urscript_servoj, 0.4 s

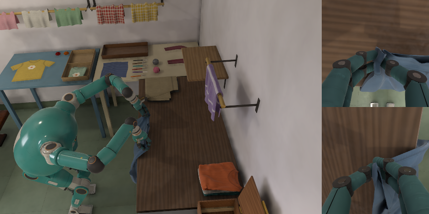R joints 129 61 -71 88 86 -91 -125, 646 -151 865, 31 0 -95, -95 -1 -31, 0, tips 0 -5 146, 12 4 148, -12 7 148. L joints 124 64 -65 100 -105 88 -27, 645 147 869, 48 -1 -88, 0 -100 1, 1, tips 0 14 145, 12 -4 146, -12 -4 146. Torso joints 254. Base. Camera 751 -1233 2170, 0 74 -67, 100 -4 -5
servoj([2.2490, 1.0729, -1.2384, 1.5429, 1.4968, -1.5806, -2.1774]) # right
rq_move(255) # right
set_thumb([0.000, -0.005, 0.146]) # right
set_index([0.012, 0.004, 0.148]) # right
set_middle([-0.012, 0.007, 0.148]) # right
servoj([2.1569, 1.1243, -1.1336, 1.7384, -1.8318, 1.5423, -0.4706]) # left
rq_move(253) # left
set_thumb([0.000, 0.014, 0.145]) # left
set_index([0.012, -0.004, 0.146]) # left
set_middle([-0.012, -0.004, 0.146]) # left
set_torso([0.254])
set_base([0.000, 0.000, 0.0000])

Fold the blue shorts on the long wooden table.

servoj([2.2455, 1.0502, -1.2393, 1.4893, 1.4866, -1.5715, -2.2081]) # right
set_thumb([0.000, 0.018, 0.132]) # right
set_index([0.012, -0.016, 0.137]) # right
set_middle([-0.012, -0.012, 0.138]) # right
servoj([2.1572, 1.1001, -1.1398, 1.6798, -1.8348, 1.5352, -0.5074]) # left
rq_move(255) # left
set_thumb([0.000, -0.007, 0.135]) # left
set_index([0.012, 0.011, 0.138]) # left
set_middle([-0.012, 0.012, 0.138]) # left
